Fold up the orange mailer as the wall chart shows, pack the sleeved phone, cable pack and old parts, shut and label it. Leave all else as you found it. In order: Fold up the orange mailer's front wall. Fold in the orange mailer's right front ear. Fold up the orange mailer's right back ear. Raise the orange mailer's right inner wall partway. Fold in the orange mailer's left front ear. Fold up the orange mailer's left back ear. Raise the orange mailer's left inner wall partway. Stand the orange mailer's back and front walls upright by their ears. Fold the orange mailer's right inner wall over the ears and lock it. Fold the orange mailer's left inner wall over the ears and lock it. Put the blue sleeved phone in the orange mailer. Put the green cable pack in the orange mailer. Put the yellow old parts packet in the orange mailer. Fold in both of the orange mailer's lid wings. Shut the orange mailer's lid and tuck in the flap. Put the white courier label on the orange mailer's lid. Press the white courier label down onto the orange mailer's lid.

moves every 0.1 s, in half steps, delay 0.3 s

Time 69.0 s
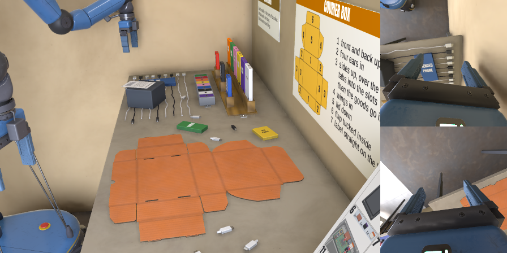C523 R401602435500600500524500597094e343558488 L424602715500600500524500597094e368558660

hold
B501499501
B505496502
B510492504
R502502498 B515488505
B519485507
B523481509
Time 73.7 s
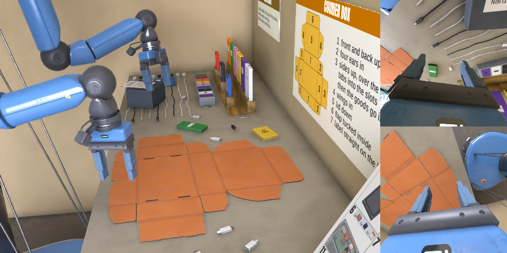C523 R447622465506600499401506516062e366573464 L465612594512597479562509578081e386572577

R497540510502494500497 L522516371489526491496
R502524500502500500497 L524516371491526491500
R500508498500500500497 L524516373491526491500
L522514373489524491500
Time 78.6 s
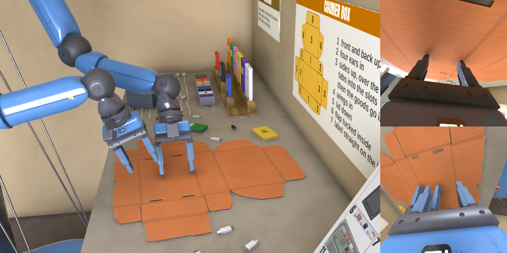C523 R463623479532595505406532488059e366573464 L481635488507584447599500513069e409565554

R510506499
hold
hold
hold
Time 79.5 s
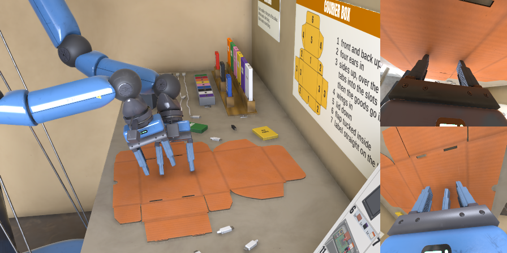C523 R472626479526597503404526488059e378572466 L481635488507584447599500513069e409565554

R504502498
hold
R499498492502502498500
R492490483502504496500
R481482466503506494496
R471472448505512489500
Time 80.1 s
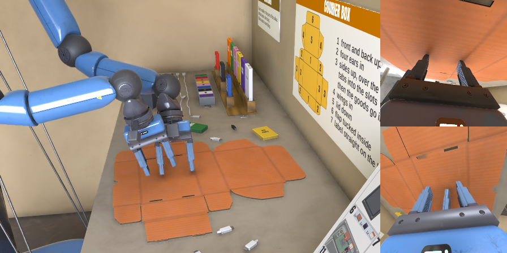C523 R472626479526597503404526488059e378572466 L481635488507584447599500513069e409565554

R460468435511530489491
R451470430522556494500
R445476427530576497494
R443482425534586501500
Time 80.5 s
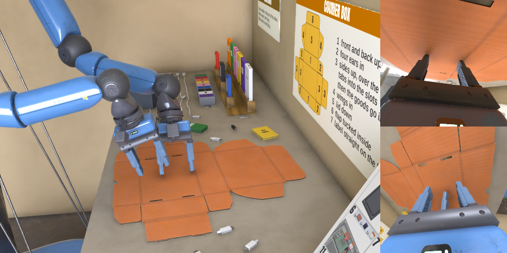C523 R468622472531595504405531494059e370573464 L481635488507584447599500513069e409565554

R446494419536592503495
R452512410537592505500
R460532411535588505496
R471548422531580505500
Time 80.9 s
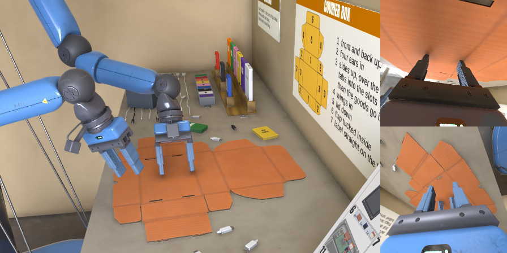C523 R455616457537593505418530548044e356573466 L481635488507584447599500513069e409565554

R495562446525564506500
R524574478516544504500
R550562499509524505500
R569532510503508508500
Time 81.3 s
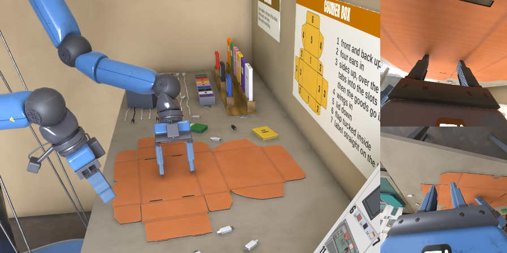C523 R446621439538592505466508594035e352572471 L481635488507584447599500513069e409565554

R576508519498500518500
R569500530497500530500
R554498543497500536500
R537498557502498540500
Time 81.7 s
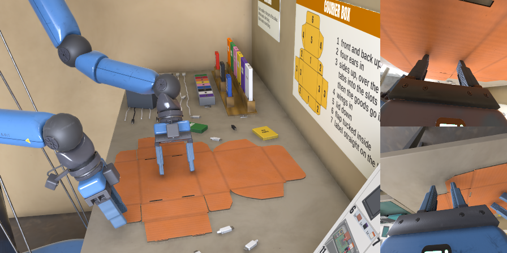C523 R455633437535593505488499599035e361573466 L481635488507584447599500513069e409565554

R516498565509498535500
R498500566514498523500
R483504558517498512500
R474506545516500504500
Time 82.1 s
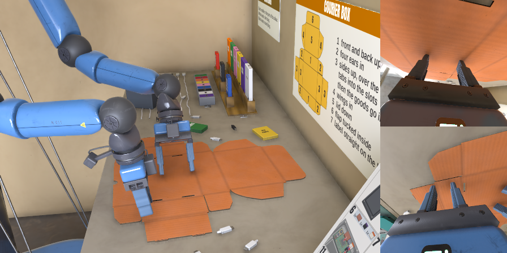C523 R466632447510599503488498599035e382572461 L481635488507584447599500513069e409565554

R478504528512500501500
hold
R502502500
hold
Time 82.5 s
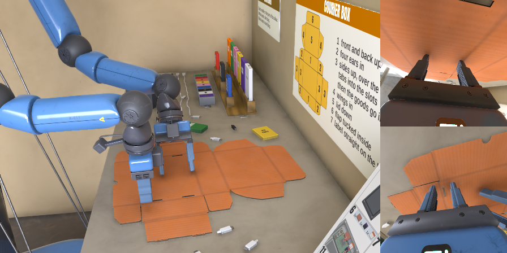C523 R463632460499599514488486598035e385571462 L481635488507584447599500513069e409565554

hold
R498502500500490500500
R494504505498478498505
R489504511496462496500
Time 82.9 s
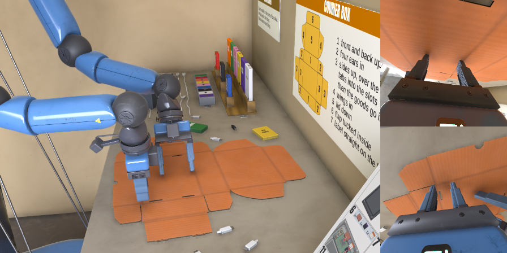C523 R462633461499599516487484598035e384571462 L481635488507584447599500513069e409565554

R483504516495448494509
R479504516493440493500
R477504516493438491504
R477504516493438493500
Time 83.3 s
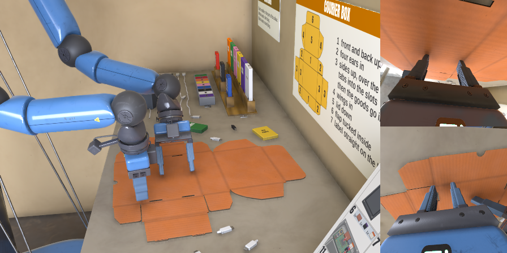C523 R460633463498599514471486595036e382572462 L481635488507584447599500513069e409565554

R479504516493436493504
R479502516495436492500
R477504516493436493504
R480504518493438493500
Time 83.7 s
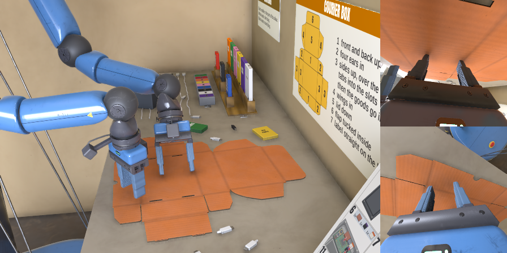C523 R454633467498600508431493572048e376573464 L481635488507584447599500513069e409565554

R480504518493438493503
R479504516495440492500
R483508514495444492500
R493520509496462496500
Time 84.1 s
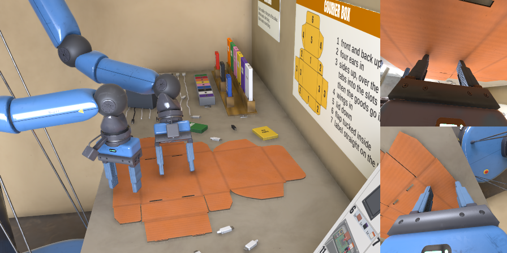C523 R449633471502600503405501531056e369573464 L481635488507584447599500513069e409565554

R503530506498482498500
R522522504
R537508505
R541508504502500498500
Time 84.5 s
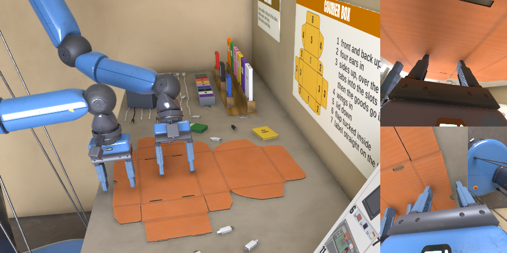C523 R445635474506600500400506492059e363573464 L481635488507584447599499513069e409565554

R530506501504500498500
R524500500518500496500
R524496500530500497500
R522496500530502497500
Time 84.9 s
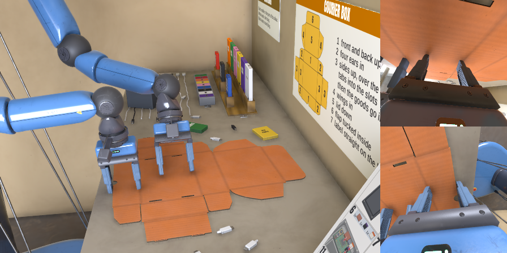C523 R448637475504600500401504489061e368573464 L481635488508584447599499513069e409565554

R522496502526502496500
R520496502524502496500
R520494502522500494500
R522492504517492484500
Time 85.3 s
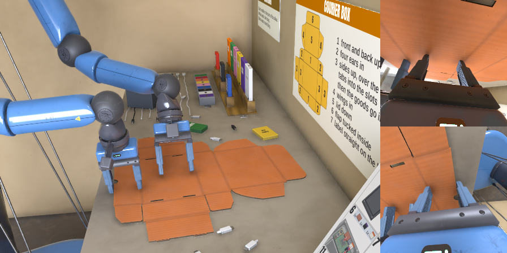C523 R449637475503599516401505489061e368573464 L481635488507584447599500513069e409565554

R523488506512486473500
R522482504511490465500
R520476502508498461500
R518474500507502463500
